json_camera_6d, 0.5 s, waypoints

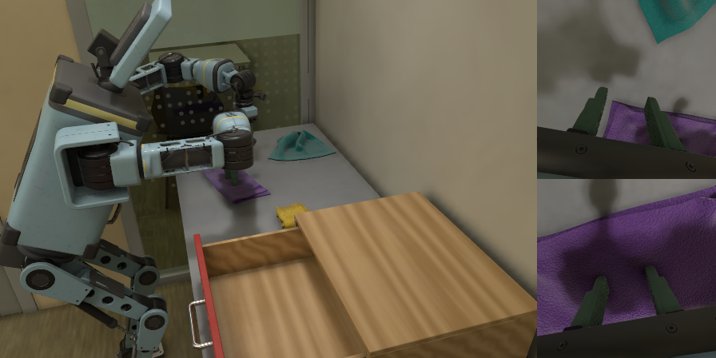R -130 0 1576, 4 87 49, 49 41 -77, 46. L -80 -164 1681, 4 87 49, 48 42 -77, 46. Base. Camera 793, -5 -87 -50
{"right": {"position": [-0.130, 0.000, 1.576], "rotation": [0.870, -0.275, 0.408, 0.490, 0.414, -0.767], "gripper": 0.046}, "left": {"position": [-0.080, -0.164, 1.681], "rotation": [0.877, -0.270, 0.398, 0.479, 0.415, -0.774], "gripper": 0.046}, "base": [0.000, 0.000, 0.000]}

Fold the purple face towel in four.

{"right": {"position": [-0.127, 0.004, 1.575], "rotation": [0.870, -0.276, 0.408, 0.491, 0.414, -0.767], "gripper": 0.027}, "left": {"position": [-0.080, -0.164, 1.682], "rotation": [0.877, -0.270, 0.398, 0.479, 0.415, -0.774], "gripper": 0.046}, "base": [0.000, 0.000, 0.000]}
